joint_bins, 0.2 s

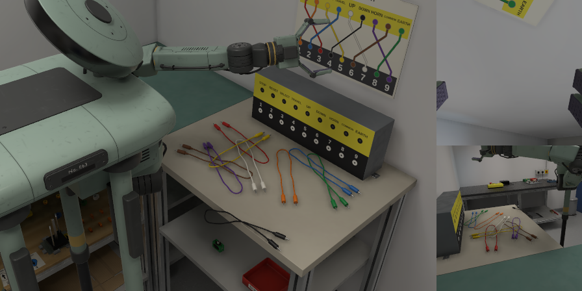R joints -68 108 67 120 -32 -22 -13, 789 -129 446, 80 -59 12, 12 36 93, 120. Torso joints 618. Base. Camera -312 -833 997, 57 58 -58, 73 -68 3

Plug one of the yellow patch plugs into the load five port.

129 130 127 132 73 88 106 255 129 128 128 128
